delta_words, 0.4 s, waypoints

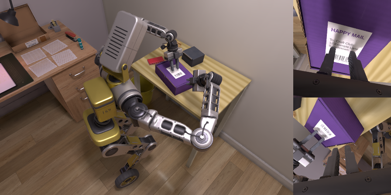R 230 781 750, -34 71 62, -5 64 -77, 13. L 176 841 933, 18 93 -32, 87 0 49, 28. Base. Camera 940, -1 77 63, 100 1 0

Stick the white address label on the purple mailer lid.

R right 4 up 21 near 74 tipnear 11 cw 14 tipleft 8 L right 7 down 12 near 12 tipaway 0 B500500500
